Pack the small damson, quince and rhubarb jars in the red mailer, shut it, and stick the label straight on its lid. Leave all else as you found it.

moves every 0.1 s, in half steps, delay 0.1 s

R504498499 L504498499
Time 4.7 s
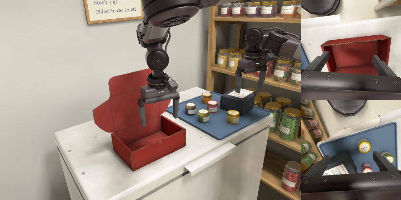C524 R600589469500600500407500463110e671559418 L504594420500600500407500463110e509496352

B500502501
B501509503
B502518507
B504526511
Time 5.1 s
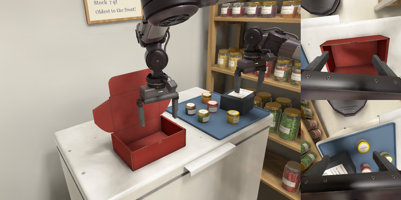C524 R598589468500600500407500462110e669559417 L502593418500600500407500463110e508496351

L493502495 B505533514
B505540516
B505546517
R501498496 B506549519
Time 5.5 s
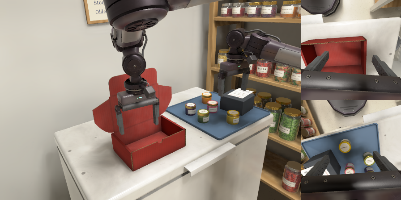C524 R573589461500600500409500458110e647558414 L480594406500600500409500458110e490496338

B506551521
B506553521
B506552521
B506550520
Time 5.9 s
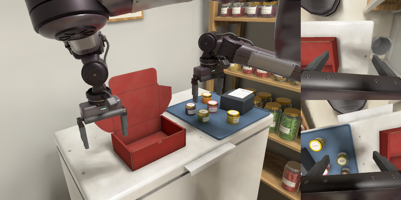C524 R549589451500600500412500453110e628559409 L459594391500600500412500453110e475496326

B506547519
B505543517
B504537515
B504529512
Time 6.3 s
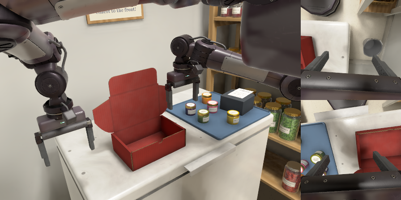C524 R524589440500600500415500448110e606559403 L438594375500600500415500448110e457496311

B503522509
B502514505
hold
hold
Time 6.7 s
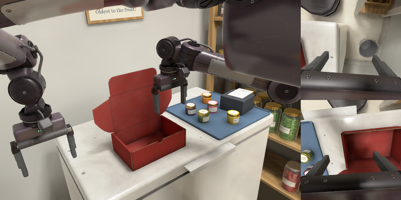C524 R514589435501600500416500446110e594559399 L429594368500600500416500446110e448496303

hold
hold
hold
hold
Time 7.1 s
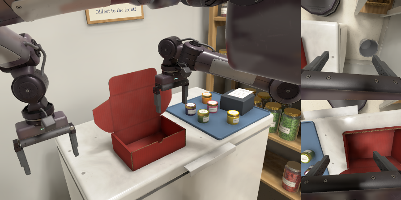C524 R515589436500600500416500446110e595559399 L430594369500600500416500446110e448496303

L502498498 E493500
E473500
L506496502 E443500
E410501
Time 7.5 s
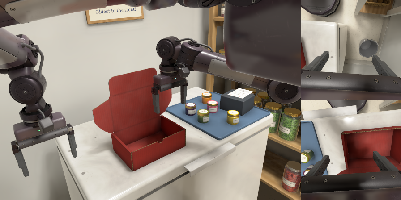C524 R514589435500600500416500446110e594559399 L430594369500600500416500446110e448496303

E382501
R504500499 E363501
E354501
E356501
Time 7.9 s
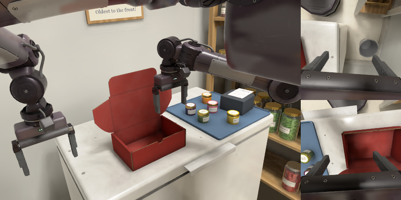C524 R515589435500600500416500446110e594559399 L430594369500600500416500446110e448496303

E370501
E395501
R503498500 E428500
hold
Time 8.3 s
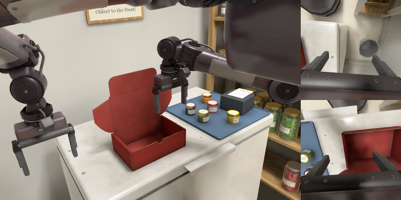C524 R515589435500600500416500446110e595559399 L430594369500600500416500446110e448496303

hold
hold
hold
hold
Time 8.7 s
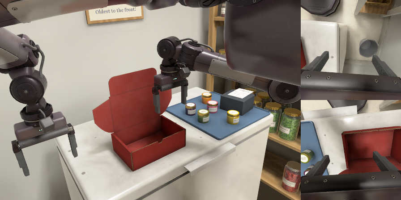C524 R515589435500600500416500446110e594559399 L430594369500600500416500446110e448496303

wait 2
R509498493505496504468 L502494507504506500460
R516496485512492509500 L501490515510514497460
R523496479520488514500 L502486522516520497460
R528494472526484516500 L504482529519526496500
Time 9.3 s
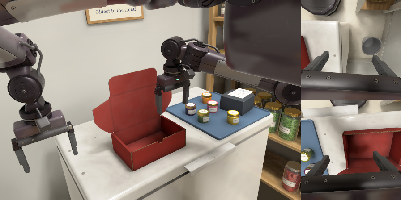C524 R516589433496600506418500442109e599560398 L430593371502600505412504452110e448496303

R529494468526482516500 L505482532520530497500
R527494469525482518500 L502482535520528497460
R527494469525482518500 L500482534521528495464
R525492467525482518500 L500480534521530495500
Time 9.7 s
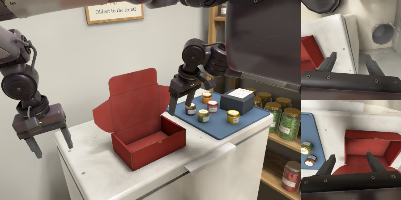C524 R522588427481595525427503432078e617560403 L430589379507598519404512473064e449495301

R524490466527482519500 L502480533521530495500
R525490469525482518500 L505482532521528495500
R524494475520486514500 L503484527516522497500
R517494477515490512500 L503486520511518498500
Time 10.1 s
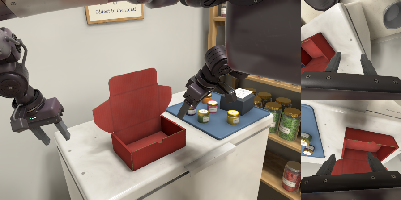C524 R528586419463584540436508423078e631544433 L430585386517593532402518499050e449495301

R515494478513490511500 L502488518512516496500
R512492479513488511500 L503488516514516497500
R516496485515488510500 L504488519513518499500
R518496486515488510500 L506488519511518498500
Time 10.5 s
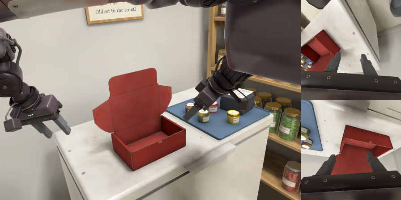C524 R530585416454577544441511420078e623529449 L430583390523590538403520512050e449495302

R524502509512488507500 L505486521514520497500
R525514546506488500500 L503482525519524496500
R524522573498488495500e560444516 L506478530519526496500
R520526589493492491500e610482503 L508478531519528496500
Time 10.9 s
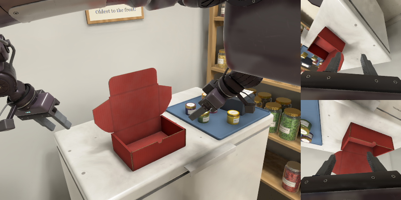C524 R535587424447573544449515415078e613502462 L430580396534583544408520533050e447497306

R519526597489494489500e620504488 L508478531521530495500
R519528601487494489500e591496485 L506480530521530495500
R516526600488494487500e552484492 L503482527521528495500
R512526599488494487500e527480497 L501482526521528495500
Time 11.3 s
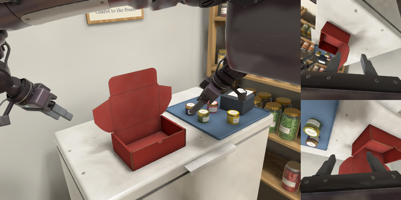C524 R538593446452581535454511412078e633501459 L431575403547575547419516556050e446499316

R513526597487494489500e509478499 L503480527519528496500
R513524597487496489500 L506480528519530496500
R514524597487496489500 L509480527521530495500e498484591
R514524597487494489500 L509480527521528495500e504476596
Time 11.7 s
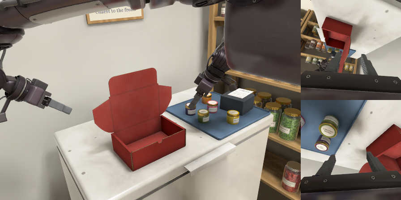C524 R540598465458587526458507410078e634497459 L431572409559566546432510573050e445499327

R514522597488494487500 L504480523518524498500e508476591
R514522593488494487500 L503484516513518499500e508480569
R513520584489494489500 L503488508507510498500e509490544
R509514566492496493500 L504494500503504499500
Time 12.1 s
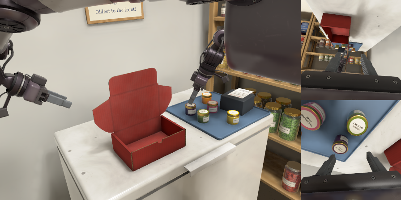C524 R543604487466593516463502407078e629496461 L431569414567560543445502583050e446494343

R506508541495498496500
R504502517
hold
hold
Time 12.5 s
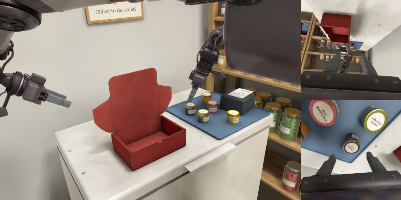C524 R544606495468594512464500407078e624497462 L430568414568559543446501584050e446493345

R503500499
hold
hold
L508498497
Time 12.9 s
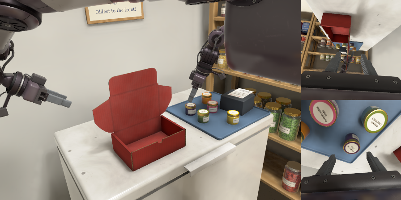C524 R544606495468594512464500407078e624497462 L431568414568559543446501584050e446493345

R505500498 L512496496
hold
hold
R503498499
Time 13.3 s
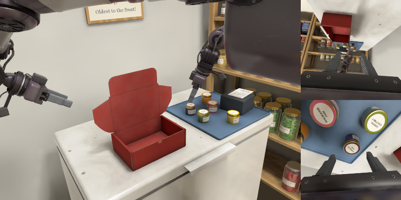C524 R544606495468594512464500407078e624497462 L431568413568559543446501584050e446493344

hold
R501504498
R500522494
R497542490
R491554496
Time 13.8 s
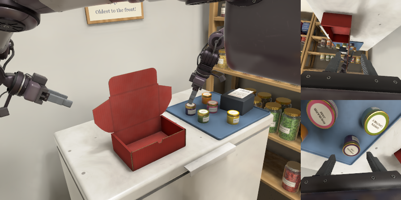C524 R544611494468594512464500407078e622500462 L431568413568559543446501584050e446493344

R484554503
R486548503
R489534502
R496516500
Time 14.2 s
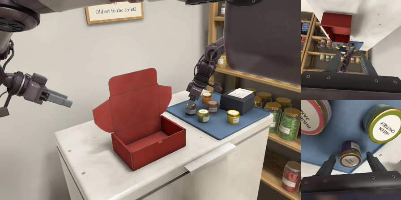C524 R540622495468594512464500407078e615507460 L431568414568559543445502584050e446493344

hold
hold
hold
hold
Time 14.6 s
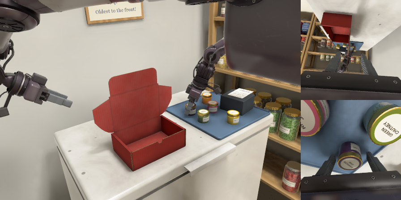C524 R540622495468594512464500407078e615508460 L431568413568559543445501584050e446493344

hold
R502496501
hold
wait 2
R503498499501500498460
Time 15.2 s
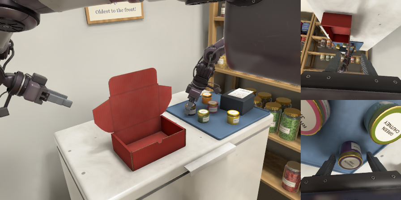C524 R540622495468594512464500407078e615508460 L431568413568559543446501584050e446493344

R503498499501500498460
R503498499500500500460
hold
hold
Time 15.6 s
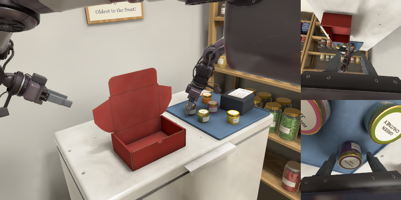C524 R540622495468594512464500407070e614507460 L431568414568559543445501584050e446493344

R503498497500500500460
R503498497500500500460e489498500
R503498499500500500490e489498500
R503492499500500500490e491496501
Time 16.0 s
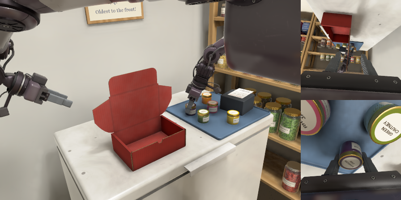C524 R540622495469594512464500407051e614507460 L431568414568559543445501584050e446493344

R503468499500500500490
R503442497
R505418493
R507412481500498500500
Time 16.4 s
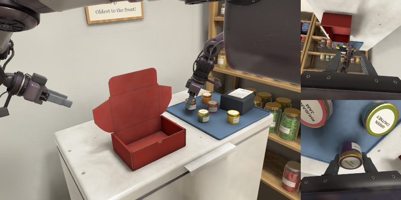C524 R540611494469594512464500407051e619500462 L431568414568559543446502584050e446493344

R503428452500494500500e533460502
R501452423500492500500e523474500
R499474406500490500500e515486499
R491486398499490502500e504496500
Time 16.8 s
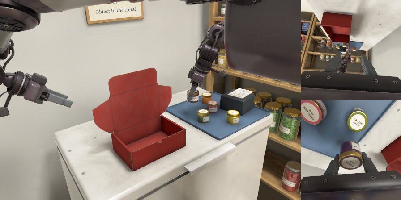C524 R540599480468594511469501405051e626494462 L431568413568559543446501584050e446493344

R483494397500488500500e487504501
R469494401500488500500e471508504
R452496407500488500500e445512505
R438500416498488499500e430512505
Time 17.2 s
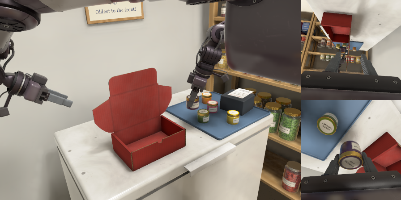C524 R535599460467594509477501403051e624494462 L432568414568559543446501584050e446493344

R427500427497488501500e415514500
R422502436500488500500
R418502441500488500500
R416502440499488502500
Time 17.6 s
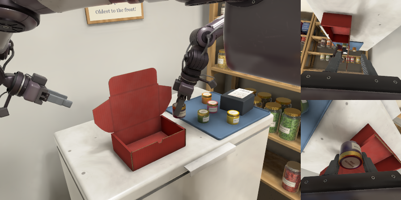C524 R515599444467594504487500401051e602499461 L431568414568559543445501584050e446494344

R417502443499490502500e407518473
R417502443502490501500e405510468
R414502444502490501500e408514461
R416504445500490500500e414518455
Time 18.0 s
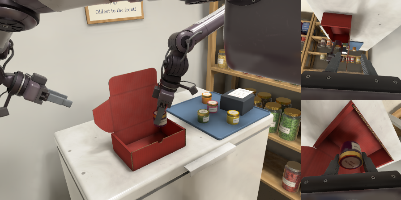C524 R496601431466594502495500400051e582502455 L431568413568559543446501584050e446493344

R416502445499488502500e417514449
R426502448499490502500e426512448
R443500459500492500500
R463498473
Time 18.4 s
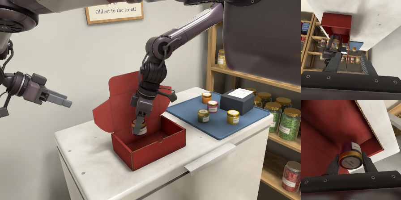C524 R480602421466594499502500400051e570504447 L431568413568559543445501584050e446493344

R485498488499498502500
hold
hold
R504496500
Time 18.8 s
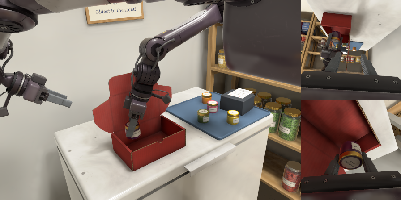C524 R477602419466594498503500400051e565505443 L431568414568559543446501584050e446493344

hold
hold
hold
R503498499502500501500
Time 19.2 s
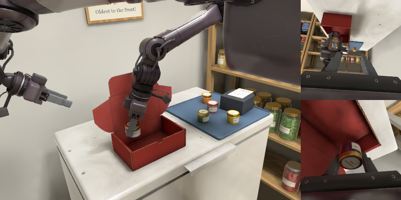C524 R476602418466594499503500400051e565505443 L431568413568559543446501584050e446493344

hold
hold
R505516498
R506538496
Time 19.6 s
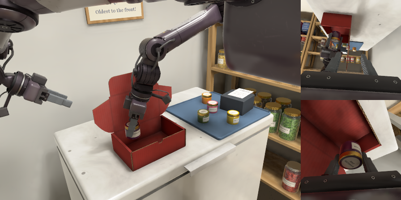C524 R477603418466594499503500400051e565506442 L431568414568559543446501584050e446493344

R506556496
R504566495
R506558496e487532472
R506542496e488522476
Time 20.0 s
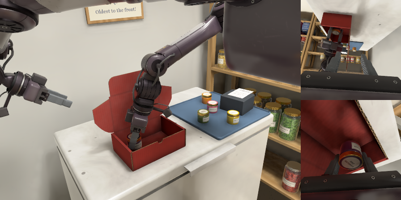C524 R477616418466594499503500400051e564512439 L431568414568559543446501584050e446493344

R504530500
R504524500
R504512500
hold
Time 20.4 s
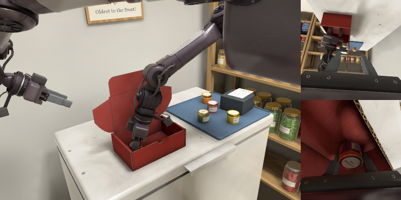C524 R477623418466594499503500400051e563516435 L431568413568559543446501584050e446493344

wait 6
R504498500500500500515
hold
hold
hold
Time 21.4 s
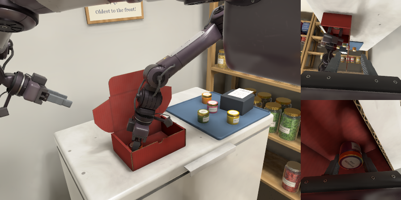C524 R477623418466594499503500400058e563517435 L431568414568559543446501584050e446493344

hold
hold
R504482500
R505456498
R508432497
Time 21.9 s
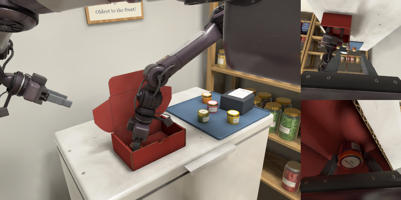C524 R477621418466594499503500400066e563516436 L431568413568559543446501584050e446493344

R511418498500502500500e508452531
R524426505
R540448517500502500500
R562470534500506500500
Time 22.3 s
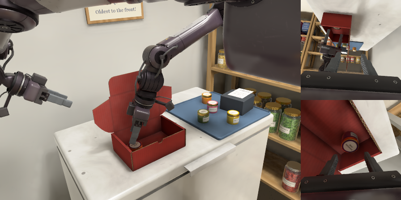C524 R481604418465594500502500400066e569505446 L431568413568559543446501584050e446494344

R580484548500508500500
R592490556500508500500e578482549
R596492558498508499500e584478545
R596492558498508499500e586480537
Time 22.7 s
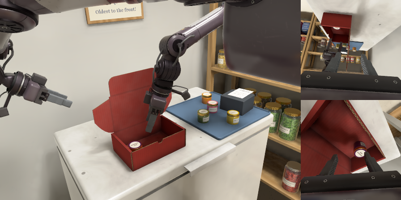C524 R496601428465594502497501400066e582503454 L431568414568559543446501584050e446494344

R598494557501508498500
R596492558500508500500
R596492558500508500500e594482516
R594492561500508500500e591478509
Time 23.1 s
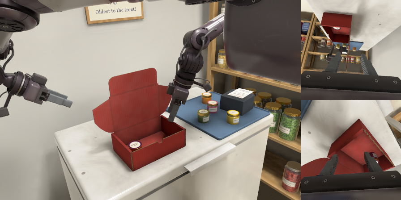C524 R519599442466594503490500401066e608497462 L431568413568559543446501584050e446493344

R588494566500508500500e589482502
R586496573500510500500e583484495
R577496580500510500500e569484492
R570498586500508500500e557488490
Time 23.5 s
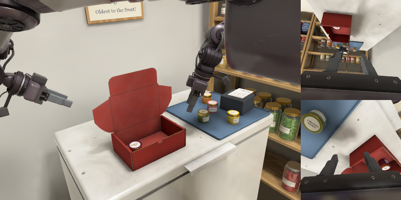C524 R538598458466594506483500401066e628493462 L431568413568559543446501584050e446494344

R561498592500508500500e547490490
R556502594500508500500e533494491
R550502598501510498500e519496494
R547502601501510498500e503498499
